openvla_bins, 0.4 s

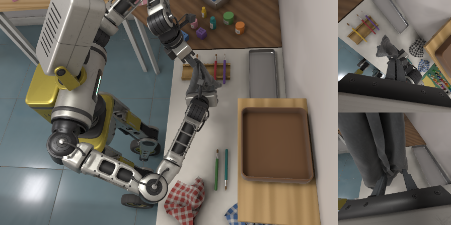R 149 -94 1206, 28 -47 84, 93 -6 -35, 42. L 78 -169 1027, 50 43 75, 41 65 -64, 2. Base. Camera 1222, -17 -45 -88

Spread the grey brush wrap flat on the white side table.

126 126 131 128 128 127 62 128 128 128 128 128 128 10 128 128 128
